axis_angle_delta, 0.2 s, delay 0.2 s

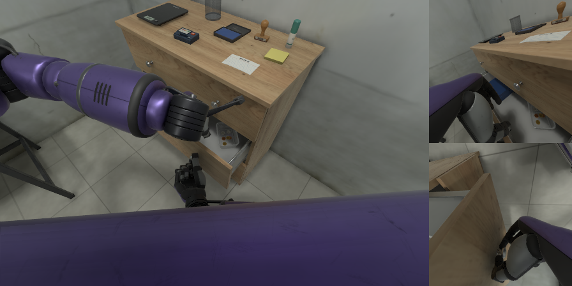R 611 71 482, 96 6 28, 25 28 -93, 10, tips 28 58 194, 30 109 197, 11 79 109, -17 75 98, -39 73 89. L 635 18 678, 18 -22 -96, -88 -46 -6, 39, tips 26 -36 211, 26 -127 213, 11 -77 130, -17 -70 115, -37 -68 104. Camera 187 -5 1226, 55 -4 -84, -7 -100 0

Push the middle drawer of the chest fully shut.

right position: 6.6 -6.8 -0.1; rotation: -0.63 -0.35 -0.70 1.2; gripper: 0.0; thumb: 0.3 1.7 -0.5; index: 0.3 -1.6 -0.7; middle: 0.0 0.0 0.0; ring: -0.1 0.0 0.0; little: 0.1 0.0 0.0
left position: 0.0 0.0 0.0; rotation: 0.66 0.72 0.19 0.1; gripper: 3.9; thumb: 0.0 0.0 0.0; index: 0.0 0.0 0.0; middle: 0.0 0.0 0.0; ring: 0.0 0.0 0.0; little: 0.0 0.0 0.0
